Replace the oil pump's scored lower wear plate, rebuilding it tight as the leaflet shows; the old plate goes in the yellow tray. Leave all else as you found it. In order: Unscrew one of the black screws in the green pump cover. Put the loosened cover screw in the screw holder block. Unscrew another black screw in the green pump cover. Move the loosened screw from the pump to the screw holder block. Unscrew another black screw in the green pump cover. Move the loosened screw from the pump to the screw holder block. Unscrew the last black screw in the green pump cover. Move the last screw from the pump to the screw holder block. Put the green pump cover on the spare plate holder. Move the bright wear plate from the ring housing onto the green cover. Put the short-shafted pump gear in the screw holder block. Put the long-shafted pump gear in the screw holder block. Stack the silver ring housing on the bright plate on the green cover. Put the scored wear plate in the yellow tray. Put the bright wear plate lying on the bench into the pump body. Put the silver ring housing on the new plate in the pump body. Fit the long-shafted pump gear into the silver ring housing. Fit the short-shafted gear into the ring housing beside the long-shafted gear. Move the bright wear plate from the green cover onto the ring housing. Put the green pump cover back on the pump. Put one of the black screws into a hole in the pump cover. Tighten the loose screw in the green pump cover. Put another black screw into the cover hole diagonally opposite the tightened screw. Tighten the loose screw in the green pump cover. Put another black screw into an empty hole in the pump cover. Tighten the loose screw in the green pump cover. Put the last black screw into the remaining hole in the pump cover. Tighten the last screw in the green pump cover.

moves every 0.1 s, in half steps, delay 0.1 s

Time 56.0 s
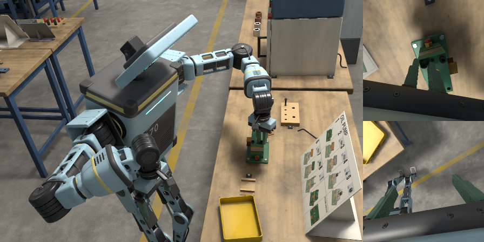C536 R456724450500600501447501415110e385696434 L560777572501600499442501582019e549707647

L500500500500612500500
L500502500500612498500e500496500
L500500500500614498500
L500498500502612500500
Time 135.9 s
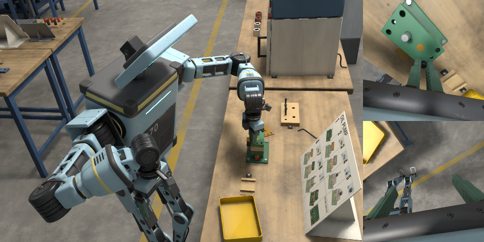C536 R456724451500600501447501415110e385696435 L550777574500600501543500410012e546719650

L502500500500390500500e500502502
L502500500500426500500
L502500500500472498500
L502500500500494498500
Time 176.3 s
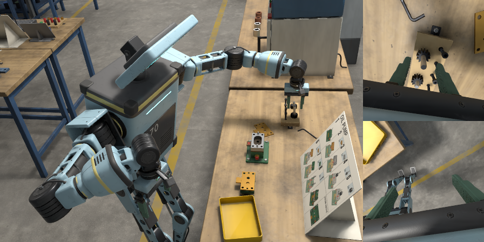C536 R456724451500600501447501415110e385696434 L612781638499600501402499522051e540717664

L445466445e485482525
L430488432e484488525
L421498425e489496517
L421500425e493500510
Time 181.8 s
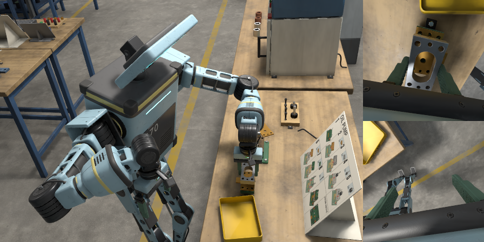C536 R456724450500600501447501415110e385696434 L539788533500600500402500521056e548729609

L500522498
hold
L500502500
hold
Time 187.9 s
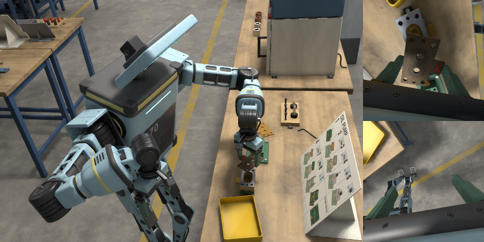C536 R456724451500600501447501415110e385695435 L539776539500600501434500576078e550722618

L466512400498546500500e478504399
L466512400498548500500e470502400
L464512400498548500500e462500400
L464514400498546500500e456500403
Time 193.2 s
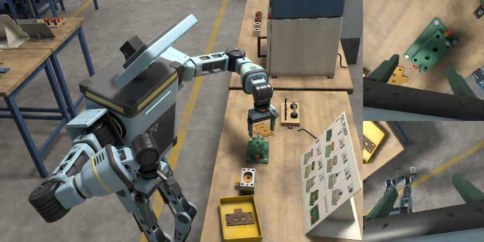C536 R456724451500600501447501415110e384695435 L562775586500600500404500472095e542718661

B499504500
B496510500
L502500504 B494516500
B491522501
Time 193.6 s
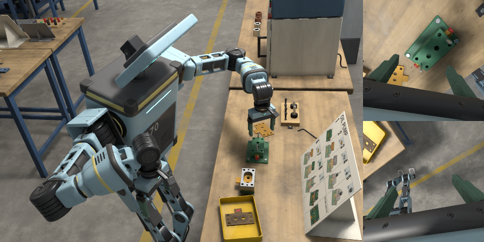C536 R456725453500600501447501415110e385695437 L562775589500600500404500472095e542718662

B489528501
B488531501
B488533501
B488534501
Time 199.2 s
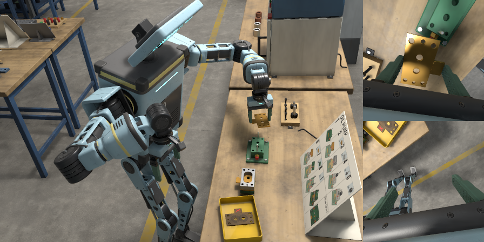C536 R464725488500600501448501415110e393695471 L563776608501600500400501499078e553721687

L466488410500528500500e517502411
L467502418500524500500
L474508427498518500500
L481518451500510500500
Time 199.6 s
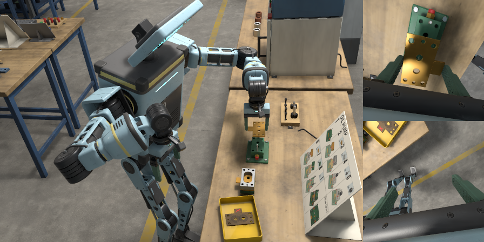C536 R464724488500600501448501415110e393695471 L556774589500600500402500518078e557722668

L490522475
L495514490
hold
L500500500
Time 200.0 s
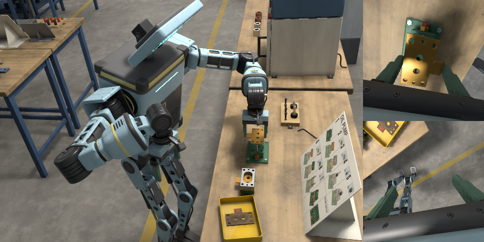C536 R464724488500600501448501415110e393695471 L554778584500600500402500521078e557724661

hold
hold
hold
L500498498
L500502498500500498500
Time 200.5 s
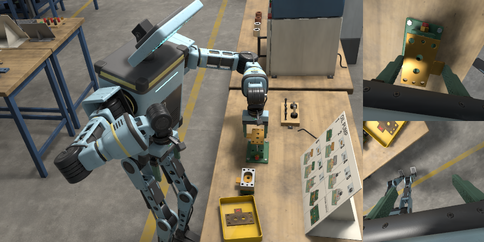C536 R464724488500600501448501415110e393695471 L555778584500600500402500521078e557725661

L500508500
L500520500
L500530500
L500534500
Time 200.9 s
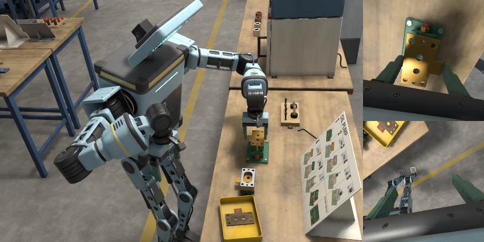C536 R464724488500600501448501415110e393695471 L555782584501600500402501521078e556727660

L500534500
L500530500
L500522500
L500512500
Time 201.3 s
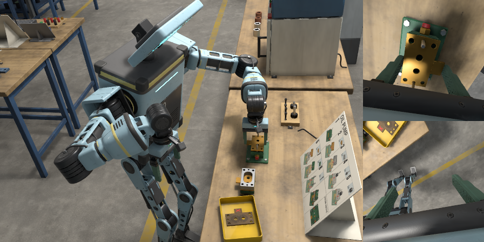C536 R464724488500600501448501415110e393695471 L555789584501600500402501521078e555730660

hold
hold
L500498500500500500513
L500494500
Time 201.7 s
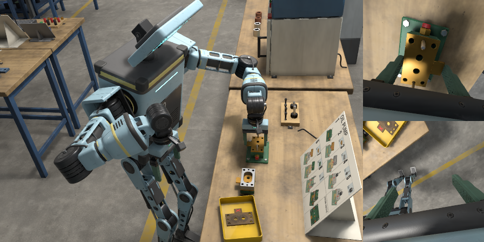C536 R464724488500600501448501415110e393695471 L555790584501600500402501521079e555730660

L500478500
L500462500
L500450500
L498448496e508470496
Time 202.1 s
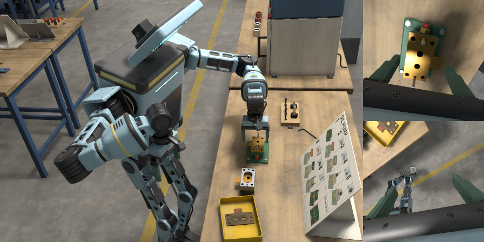C536 R464724488500600501448501415110e393695471 L555784584501600500402501521091e556728660

L490452473
L480462443
L473480418
L468494402
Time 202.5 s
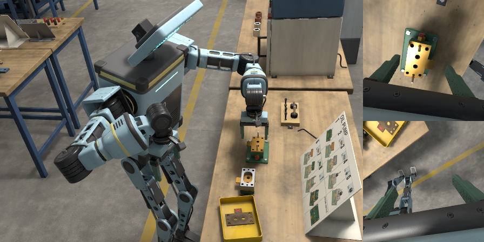C536 R464724488500600501448501415110e393695471 L552774575501600500402501521091e557723654

L466502398
L466506400
L466510400498502500500
L468512400e458494406
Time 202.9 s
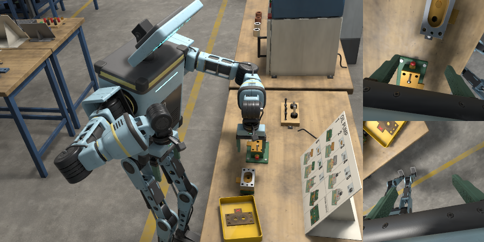C536 R464724488500600501448501415110e393695471 L544775550500600500402500522091e550724626

L470516410
L475522421
L483528447
L490530471
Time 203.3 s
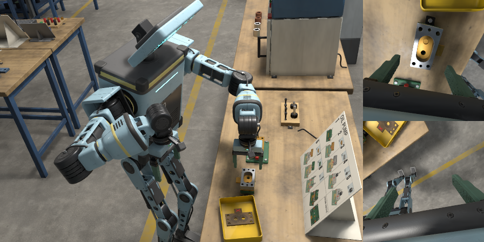C536 R464724487500600501448501415110e393695471 L538780533500600500402500522091e540724610

L499520488
hold
L500500500
hold
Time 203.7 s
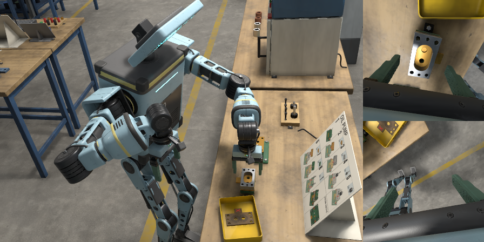C536 R464724488500600501448501415110e393695471 L538782532500600500402500522091e539725609

L500502500500500500482
L502514500
L502528500
L500536500
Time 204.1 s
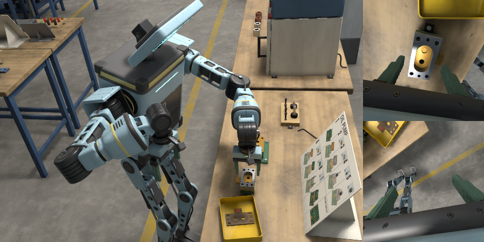C536 R464724488500600501448501415110e393695471 L538786532500600500402500522073e538726608

L500534500498498500500
L502528498
L502522500500500500500
hold
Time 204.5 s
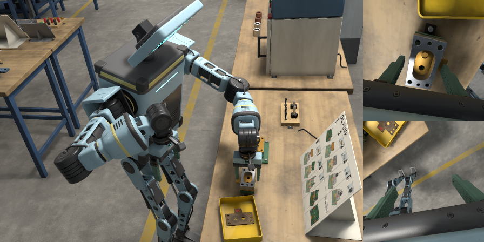C536 R464724488500600501448501415110e393695471 L538792532500600499402500521073e537729609

L500504500
hold
hold
L500500500500500500460
L500500500500500500460
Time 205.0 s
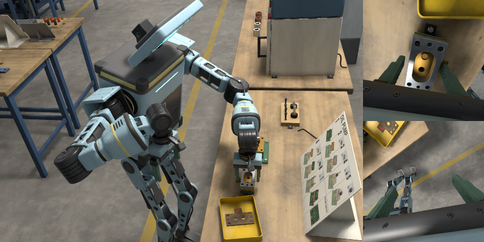C536 R464724488500600501448501415110e393695471 L538793532500600499402500521072e537730608

L500500500500500500460
L500500500500500500490
L500500500500500500490
L500500500500500500490
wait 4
L502478508
L507458518
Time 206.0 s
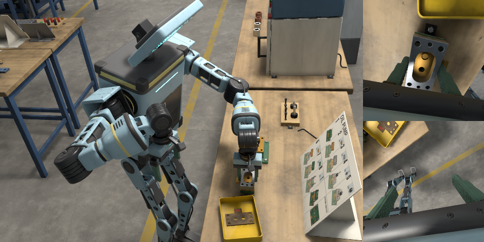C536 R464724488500600501448501415110e393695471 L538793532500600499402500521056e537730608

L517442541e541472542
L524438567e552472565
L531444584e555478579
L533452588e549482583
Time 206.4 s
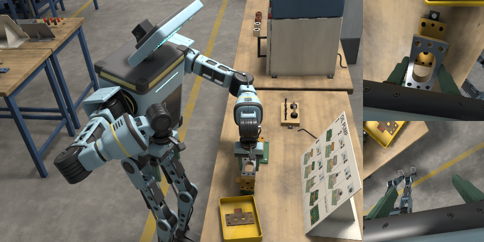C536 R464724487500600501448501415110e393695471 L541782540500600499402501521056e545726618

L536462592e541488588
L536468592e536488590
L536480596e528490592
L536488596e522494593
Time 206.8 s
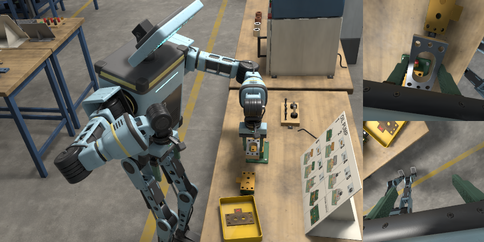C536 R464724488500600501448501415110e393695471 L550774563500600499402501521056e556723642

L535496588e513496587
L529506576e507502576
L519514553e503504552
L510522529
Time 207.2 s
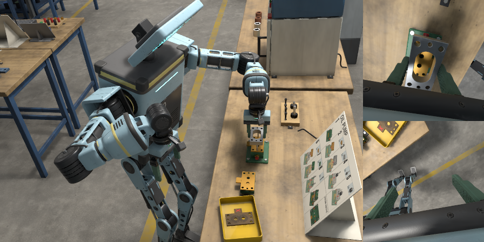C536 R464724488500600501448501415110e393695471 L556774581500600499402500521056e557723659

L505514512502500500500
L502500502
hold
hold
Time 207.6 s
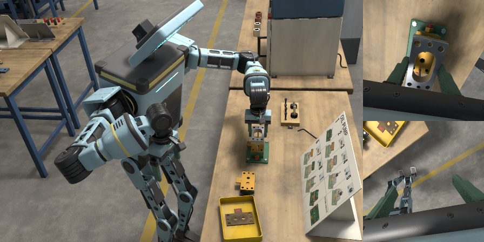C536 R464724488500600501448501415110e393695471 L557777583500600500402500521056e557724660

hold
L498498498
L498500498502500500500
L498506500
L500514500
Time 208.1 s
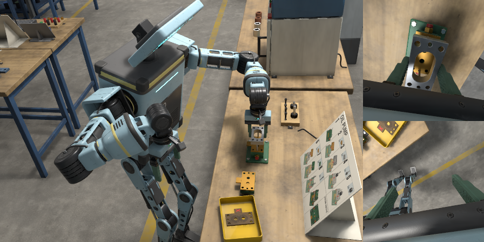C536 R464724488500600501448501415110e393695471 L557778583500600501402500521056e557724660

L500524500
L500528500
L500528500
L500522500
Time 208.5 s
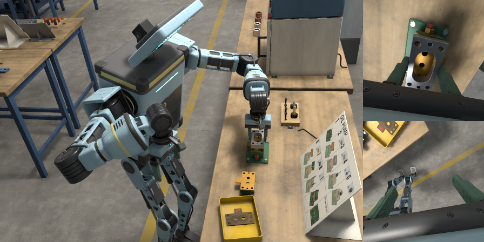C536 R464724488500600501448501415110e393695471 L557784583500600501402500522056e557726660

L498518500
L500508500
L500500500
hold
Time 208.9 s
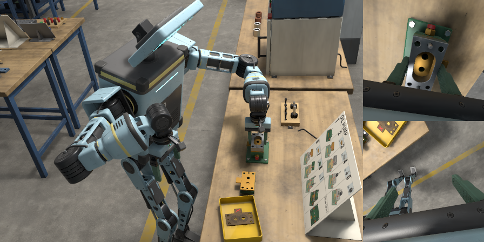C536 R464724488500600501448501415110e393695471 L557787583500600501402500521056e556728660

hold
L498500500500500500513
L500496500
L500480500
L500464502
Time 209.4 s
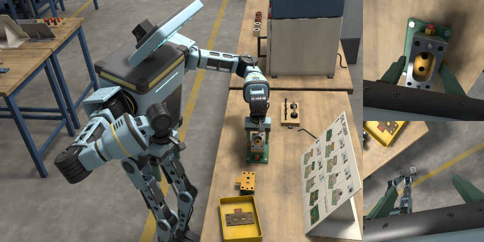C536 R464724488500600501448501415110e393695471 L557786583500600501402500522069e556728660

L504452506
L511448513
L534458534
L558476557e501476554
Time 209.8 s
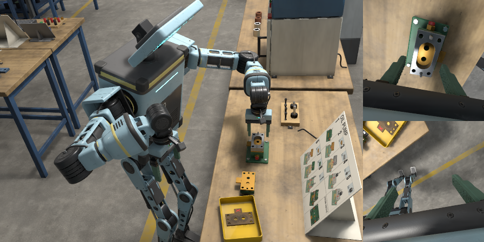C536 R464724488500600501448501415110e393695471 L559776585501600500402500522069e557724661

L570490568e498480562
L572494570e496486560
L570500570e493490557
L570498568498500500500
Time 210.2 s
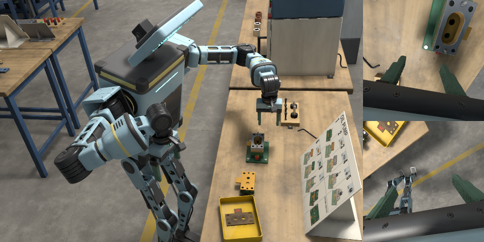C536 R464725488500600501448501415110e393696471 L576774603500600501402500521069e556720676

L572496570
L571500572
L570500570
L572498568
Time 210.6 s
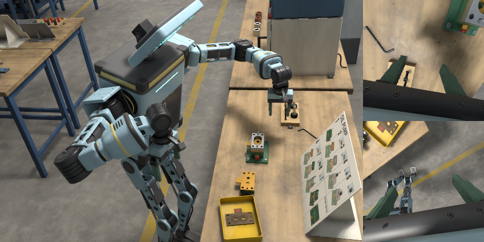C536 R464724488500600501448501415110e393695471 L591774618500600500402500522069e554718685

L572498568
L570500568
L564504564e497490510
L553510553
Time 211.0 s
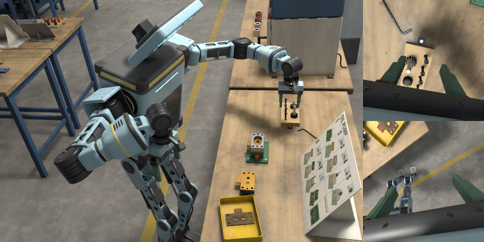C536 R464724488500600501448501415110e393695471 L605774632499600500402499522069e553717688

L536516536
L519524519
L510516507
hold
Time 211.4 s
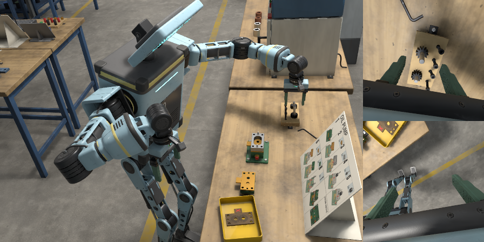C536 R464724488500600501448501415110e393695471 L612778639500600500402499522069e553717688

hold
hold
L500516498500498500460
L502534496500498500460
L502536498500500500460
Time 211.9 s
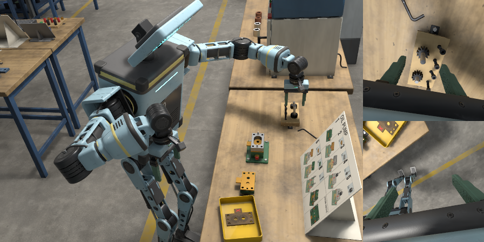C536 R464724488500600501448501415110e393695471 L612779639500600500402500521068e553718688

L500526500500500500469
L500514500
hold
hold
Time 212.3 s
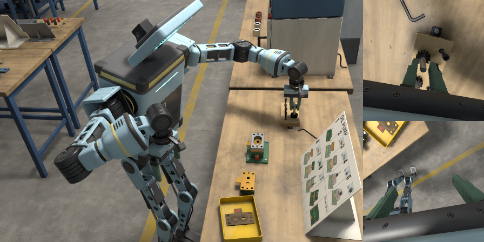C536 R464724488500600501448501415110e393695471 L612785638500600500402500521022e553721686

hold
L500500500500500500478
hold
hold
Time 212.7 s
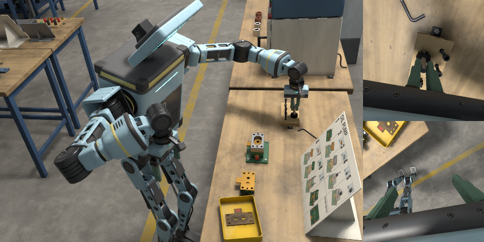C536 R464724488500600501448501415110e393695471 L612785638500600500402500521012e553721686

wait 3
L500480500
L498458500
L494434494
L485422487
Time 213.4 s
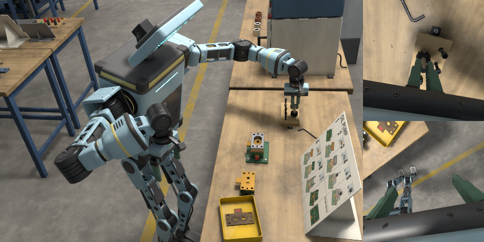C536 R464724488500600501448501415110e393695471 L612779638500600501402500521011e553718688

L468424472
L451438455e502474502
L436458442
L428476434
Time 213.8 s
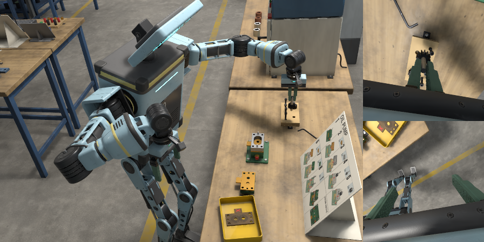C536 R464724488500600501448501415110e393695471 L604764630500600500402500521011e554713688

L426488432
L426488432
L426490430
L426490430e512498463
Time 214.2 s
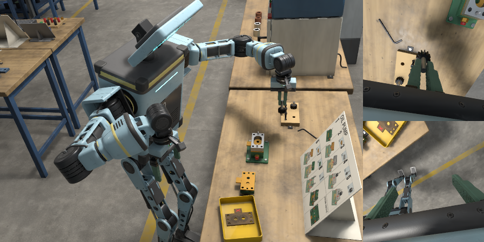C536 R464724488500600501448501415110e393695471 L590761617500600500402500521011e555714685

L426490432e512496459
L426488432e511500453
L426488432e509500447
L428494434
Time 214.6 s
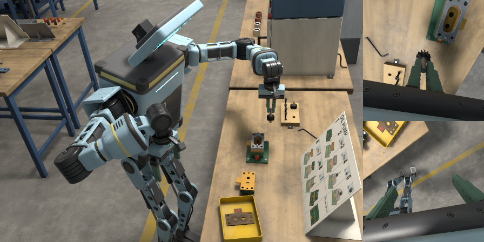C536 R464724488500600501448501415110e393695471 L573759602500600500402500520011e557714676

L436502440
L447514451
L468524472
L487528491
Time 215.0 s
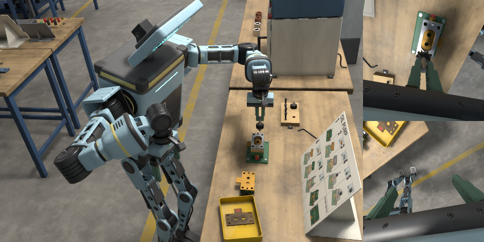C536 R464725488500600501448501415110e393695471 L559760589500600500402500521011e558715665

L498520498
hold
hold
hold
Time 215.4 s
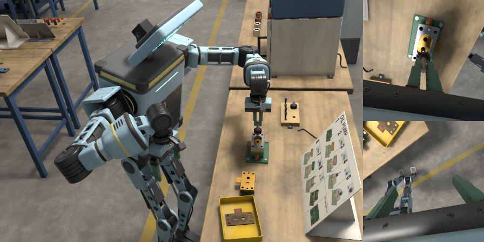C536 R464724488500600501448501415110e393695471 L558764587500600500402500521011e558717664

L500500500
hold
L500504498
L500510498
L500518500
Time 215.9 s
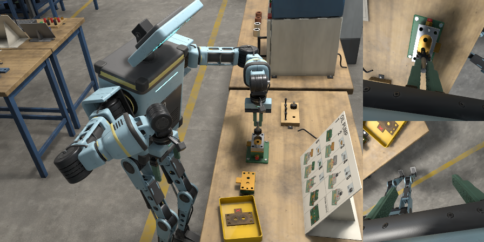C536 R464724488500600501448501415110e393695471 L558765587500600500402500521011e558718663

L502522502
L502526502
L500526500
L500522498
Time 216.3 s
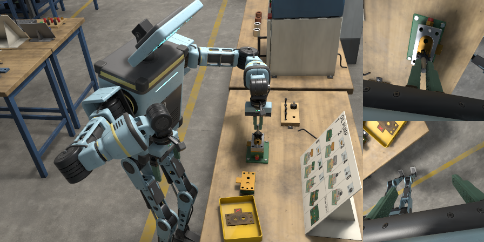C536 R464724488500600501448501415110e393695471 L558770587500600500402500521011e558720664

L500516500
L500510500
hold
hold
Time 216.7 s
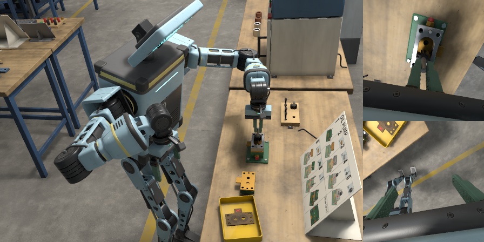C536 R464724488500600501448501415110e393695471 L558773587500600500402500521011e557722664

hold
L500508500
L500518500
L500520500
L500514500
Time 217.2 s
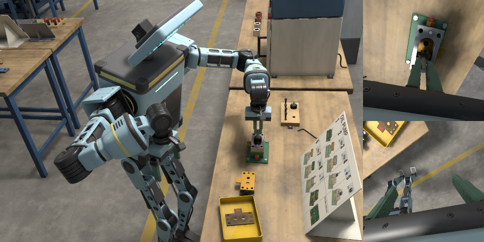C536 R464724488500600501448501415110e393695471 L558776587500600500402500521011e557723664

hold
hold
hold
L500500500500500500511
L500496500
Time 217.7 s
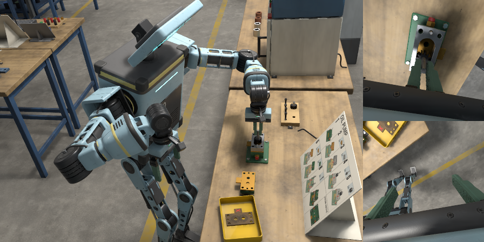C536 R464724488500600501448501415110e393695471 L558777587500600500402500521012e557724664

L500478500
L502458504e506474502
L517450521
L535454542
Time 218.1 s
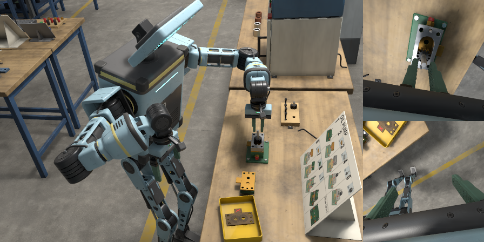C536 R464724488500600501448501415110e393695471 L559771588500600500402500521022e558721664

L552476563
L565502576
L569516584
L569520584
